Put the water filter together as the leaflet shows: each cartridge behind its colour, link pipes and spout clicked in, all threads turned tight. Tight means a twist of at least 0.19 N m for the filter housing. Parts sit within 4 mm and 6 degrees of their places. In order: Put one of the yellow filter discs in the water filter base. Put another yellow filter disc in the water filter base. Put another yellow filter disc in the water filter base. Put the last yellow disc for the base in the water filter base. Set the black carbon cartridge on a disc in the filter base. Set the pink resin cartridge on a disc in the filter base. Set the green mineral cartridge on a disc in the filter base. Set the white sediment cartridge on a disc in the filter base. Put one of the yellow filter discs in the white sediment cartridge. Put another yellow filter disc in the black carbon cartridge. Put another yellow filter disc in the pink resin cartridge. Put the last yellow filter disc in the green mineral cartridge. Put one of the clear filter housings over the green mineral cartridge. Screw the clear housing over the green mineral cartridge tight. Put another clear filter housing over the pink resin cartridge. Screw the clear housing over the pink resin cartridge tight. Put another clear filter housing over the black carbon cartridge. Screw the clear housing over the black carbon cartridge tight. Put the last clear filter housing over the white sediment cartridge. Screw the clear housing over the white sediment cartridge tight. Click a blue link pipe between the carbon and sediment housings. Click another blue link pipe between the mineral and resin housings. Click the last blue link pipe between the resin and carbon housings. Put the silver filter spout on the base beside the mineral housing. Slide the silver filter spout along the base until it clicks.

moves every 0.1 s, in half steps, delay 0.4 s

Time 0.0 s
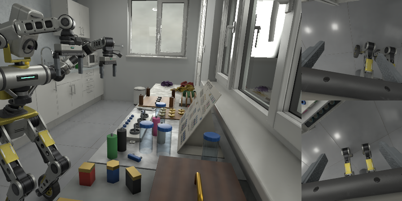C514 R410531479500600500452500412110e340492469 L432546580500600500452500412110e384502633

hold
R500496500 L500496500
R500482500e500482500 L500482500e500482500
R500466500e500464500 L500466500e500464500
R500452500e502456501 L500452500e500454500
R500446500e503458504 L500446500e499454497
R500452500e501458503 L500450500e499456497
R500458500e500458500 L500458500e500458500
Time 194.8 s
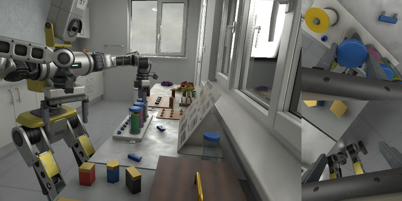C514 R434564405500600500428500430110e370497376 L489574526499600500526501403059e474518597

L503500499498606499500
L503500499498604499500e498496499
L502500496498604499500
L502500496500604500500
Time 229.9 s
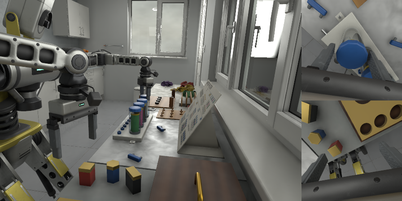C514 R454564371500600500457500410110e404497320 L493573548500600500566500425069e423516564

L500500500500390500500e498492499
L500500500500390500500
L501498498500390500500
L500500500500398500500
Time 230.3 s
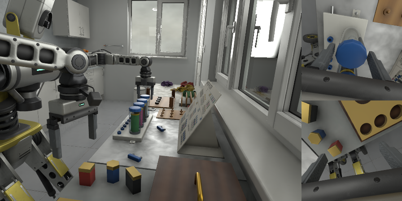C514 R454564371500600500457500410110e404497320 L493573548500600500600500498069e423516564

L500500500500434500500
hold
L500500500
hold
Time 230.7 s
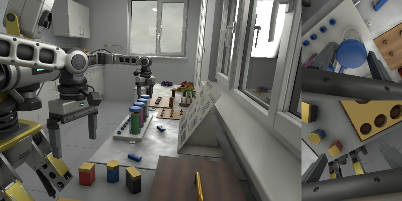C514 R454564371500600500457500410110e404497320 L493573548499600500577500563069e423515564

L500500500500500500460
L500500500500500500460
L500500500500500500460
L502500501500500500490
L500500500501508498490
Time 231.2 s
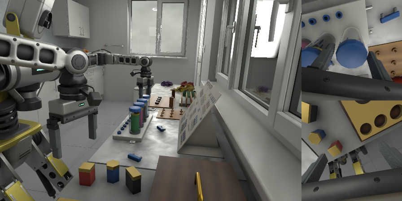C514 R454564371500600500457500410110e404497320 L493573548499600500556500583069e423516564

L500500500501546498490
L500500500500586500500
L502500501500606500500
L500500500500610500500e500498500
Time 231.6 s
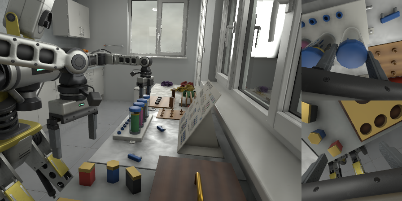C514 R454564371500600500457500410110e404497320 L492573548499600500556500583059e423516564

L500500500500610500500
L500500500498610499500
L500500500498610499500
L502500501498610499500e498496499
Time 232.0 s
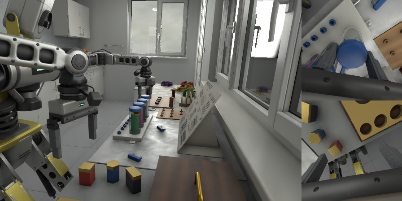C514 R454564371500600500457500410110e404497320 L492573548499600500594501535059e423516564

L502500501498612499500
L502500501498612499500
L500500500498610499500
L500500500498610499500
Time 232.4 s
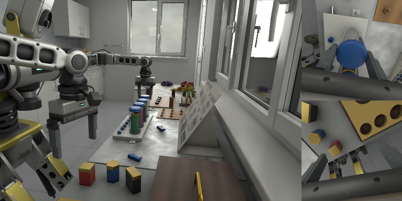C514 R454564371500600500457500410110e404497320 L492573548499600500590501456059e423516564

L502500501498610499500
L502500501498610499500e498494499
L500500500498610499500
L500500500498610499500
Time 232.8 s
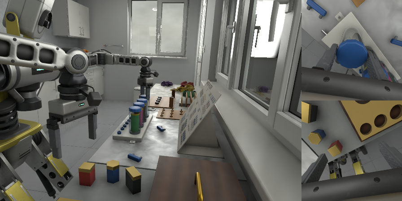C514 R454564371500600500457500410110e404497320 L492573548500600500538500408059e423516564

L500500500498610499500
L500500500500612500500
L500500500500612500500
L500500500500610500500
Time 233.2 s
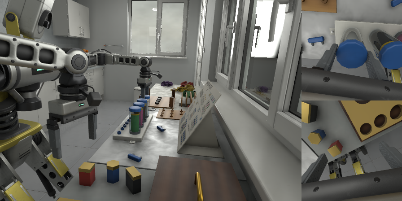C514 R454564371500600500457500410110e404497320 L492573548500600500459500409059e423516564

L500500500500610500500e501492498
L500500500500610500500
L500500500500610500500
L500500500500610500500
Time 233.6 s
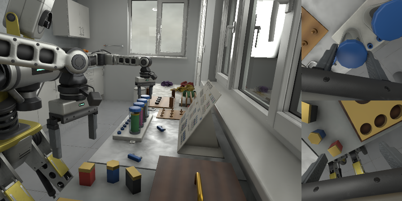C514 R454564371500600500457500410110e404497320 L492573548500600500403500477059e422517565

L500500500500612500500
L500500500500612500500
L500500500500610500500
L500500500500602500500
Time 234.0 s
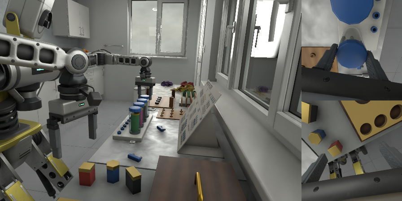C514 R454564371500600500457500410110e404497320 L492573548500600500411500546059e422516565

L500500500500566500500
hold
L500500500500504500500
hold
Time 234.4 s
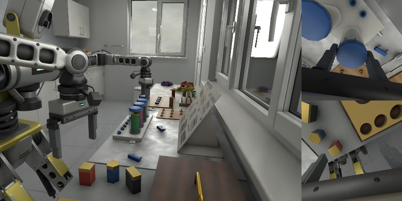C514 R454564371500600500457500410110e404497320 L492573548500600500482500598059e422517565

L500500500500500500510
hold
hold
hold
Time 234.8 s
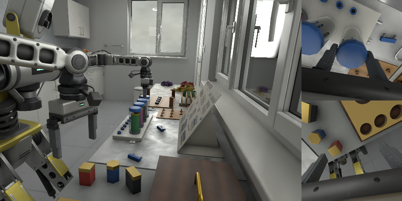C514 R454564371500600500457500410110e404497320 L492573548500600500501500600059e422517565

L500500500500492500500
L500500500500456500500e501492498
L500500500500414500500
L500500500500394500500
L500502500500390500500
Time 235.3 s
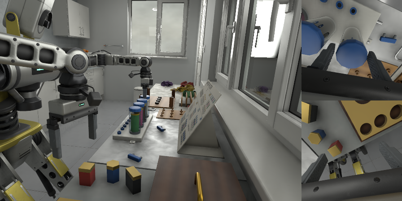C514 R454564371500600500457500410110e404497320 L492573548500600500501500600069e422517565

L500500500500390500500
L500500500500390500500
L500500500499390502500e501494498
L500500500499390502500
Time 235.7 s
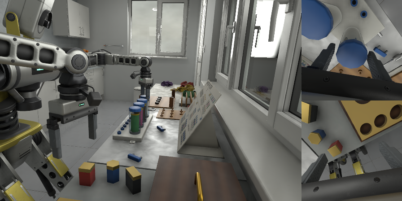C514 R454564371500600500457500410110e404497320 L493574548500600500443500582069e422516565

L502498501500390500500
L499500502502388501500
L500500500500388500500
L501500498500390500500
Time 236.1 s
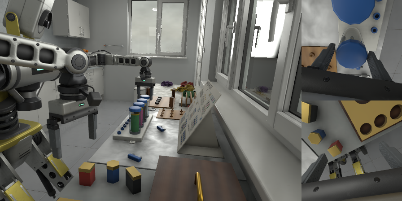C514 R454564371500600500457500410110e404497320 L493574548500600500401500515069e423516564

L500500500500390500500e501494498
L500500500500390500500
L500500500500390500500
L498502499499390502500
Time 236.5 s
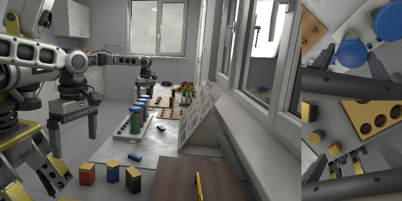C514 R454564371500600500457500410110e404497320 L493573548500600500416500446069e423517564

L500500500500390500500
L500498500500390500500
L500500500500390500500e498494499
L500500500500390500500
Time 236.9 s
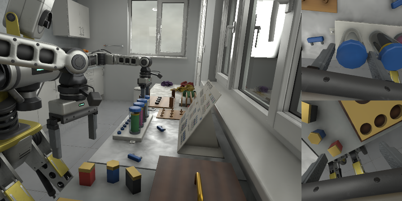C514 R454564371500600500457500410110e404497320 L493574548500600500491500400069e423516564

L500498500500390500500
L499502502500390500500
L500502500500390500500
L500500500500390500500
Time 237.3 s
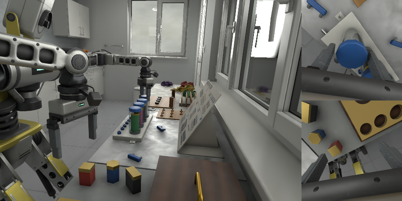C514 R454564371500600500457500410110e404497320 L493574548500600500566500425069e423516564

L500498500500390500500e498492499
L500500500500390500500
L501500498500390500500
L500502500500396500500
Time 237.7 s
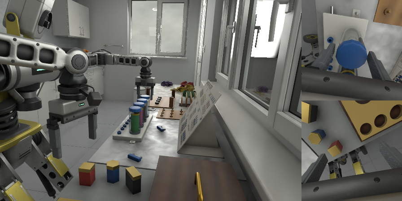C514 R454564371500600500457500410110e404497320 L492574548499600500600501497069e423516564

L500500500500434500500
L500500500500476500500
hold
hold
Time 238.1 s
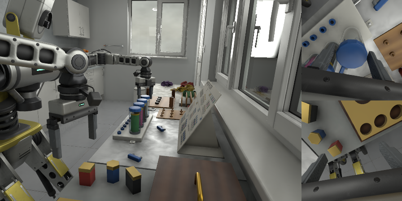C514 R454564371500600500457500410110e404497320 L493574547500600500578501563069e423515564

L500500500500500500460
L500500500500500500460
L500500500500500500460
L499500502500500500490
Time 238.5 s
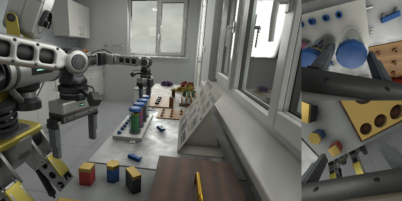C514 R454564371500600500457500410110e404497320 L493574548500600500556500583069e423516564

L500500500500526500490
L500500500500568500490
L500500500500600500500
L499500502500610500500
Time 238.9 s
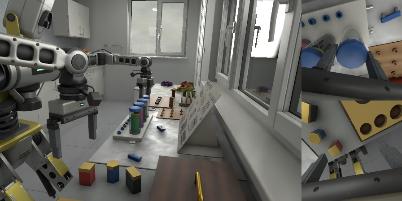C514 R454564371500600500457500410110e404497320 L493574547500600500556500583059e423516564

L499500502500612500500e500498500
L502500501500612500500
L502500501500612500500
L502500501500612500500
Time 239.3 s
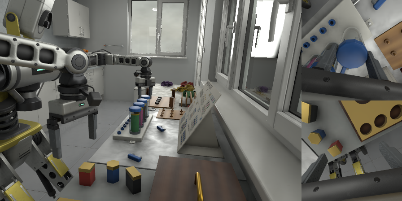C514 R454564371500600500457500410110e404497320 L493574547499600500590501543059e423516564

L502500501498612499500e496496500
L502500501498612499500
L502500501498612499500
L502500501498612499500
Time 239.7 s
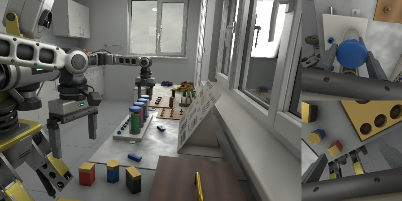C514 R454564371500600500457500410110e404497320 L492574547499600500593501463059e423516564

L502500501498612499500
L502500501498612499500
L502500501498612499500e498492499
L502500501498612499500
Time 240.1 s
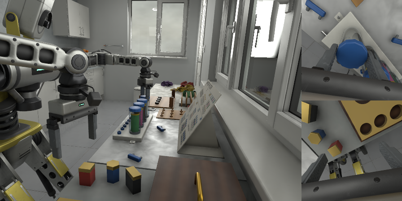C514 R454564371500600500457500410110e404497320 L492574548499600500535500406059e423516564

L502500501498612499500
L502500501498612499500
L502500501498612499500
L500500500498612499500
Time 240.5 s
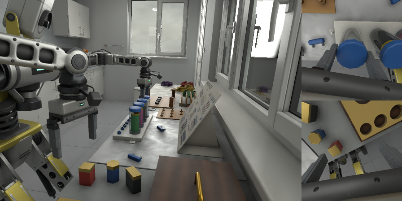C514 R454564371500600500457500410110e404497320 L492574548500600501455500411059e423516564

L500500500499612502500
L500500500500612500500
L500500500500612500500e501494498
L500500500500612500500
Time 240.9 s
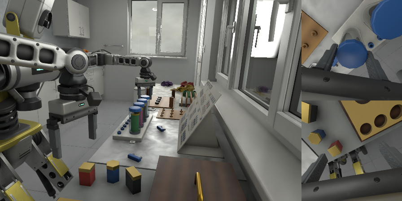C514 R454564371500600500457500410110e404497320 L492574548500600500404500472059e422516565

L500500500500588500500
L500500500500546500500
hold
hold
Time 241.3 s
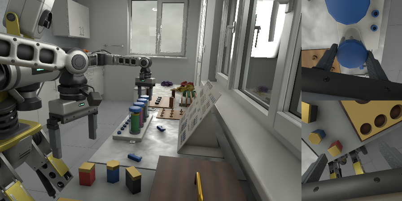C514 R454564371500600500457500410110e404497320 L493574548500600500420500560059e422516565

L500500500500506500510
hold
hold
hold
L500496500
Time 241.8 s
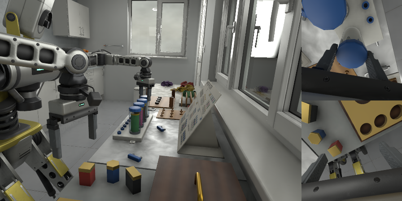C514 R454564371500600500457500410110e404497320 L493574548500600500432500573059e422516565

L500482500
L500466500
L500458500
L500458500500492500500
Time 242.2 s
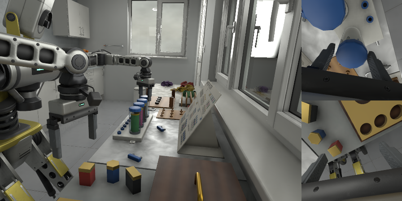C514 R454564371500600500457500410110e404497320 L493574548500600500434500575069e422516565

L500472500500456500500
L500490500500418500500
L500500500499400502500
L500502500499396502500e501494498
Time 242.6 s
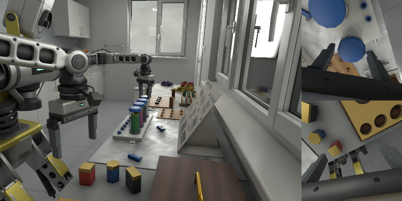C514 R454564371500600500457500410110e404497320 L493567548500600500433500575069e422515564

L500500500500396500500
L500498500500394500500
L500500500499394502500
L500500500500396500500
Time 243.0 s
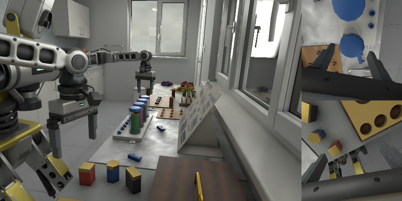C514 R454564371500600500457500410110e404497320 L492565548500600500406500534069e422515564

L500500500500396500500
L499500506500400500500e500496500
L499500536500424500500
L498498564500452500497
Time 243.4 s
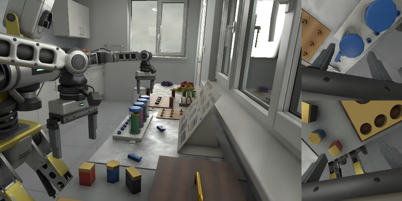C514 R454564371500600500457500410110e404497320 L493565548500600500414500450069e423515564

L497500575499464502500
L498500569500466500500
L497502562500464500500
L498506560500466500500
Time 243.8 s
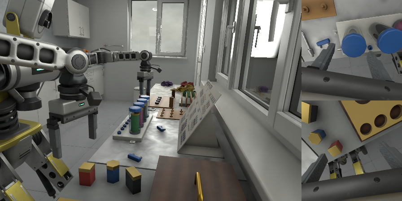C514 R454564371500600500457500410110e404497320 L493564550500600500456500410069e422515565

L498530555500470500500
L499560549502474501500
L498584539502482501500
L499594529501488498500
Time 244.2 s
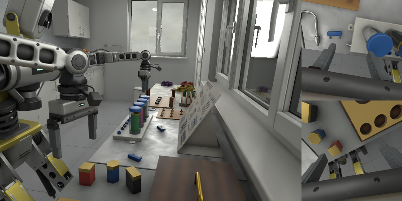C514 R454564371500600500457500410110e404497320 L492565567500600499485499401066e420516565

L500592522501492498500
Re498500499 L501584521500494500500e517506493
L501568516
L501548512501498498500
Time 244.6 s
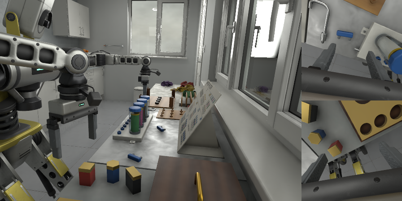C514 R454564371500600500457500410110e404497320 L491578577499600500502500400066e421519565

L499528506
L500510500
L501500498
hold
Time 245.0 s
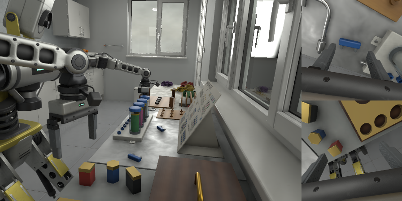C514 R454564371500600500457500410110e404497320 L491595581499600500506500400066e424521564

L500502500
L500520500
L500536500500502500500
L499538502
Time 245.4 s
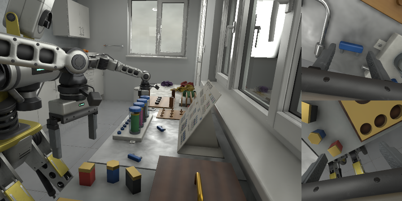C514 R454564371500600500457500410110e404497320 L491597581500600500506500400066e424521564

L499528502
L501518498
L501510498
L500504500
